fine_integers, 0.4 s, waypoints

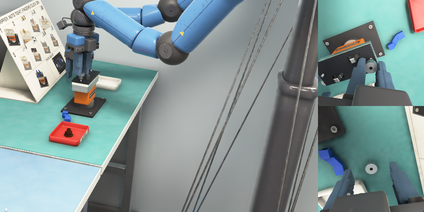R 635 -151 904, 0 0 -100, 99 -14 0, 62. L 560 54 1008, 0 0 -100, 52 85 0, 20. Base. Camera 120 1462 1541, 11 -91 -39, -98 -17 12
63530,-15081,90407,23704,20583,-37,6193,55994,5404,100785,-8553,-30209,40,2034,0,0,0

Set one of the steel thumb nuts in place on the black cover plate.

63520,-15147,89399,23698,20581,-25,3154,55919,5401,100267,-8556,-30205,41,36,1,-3,-3
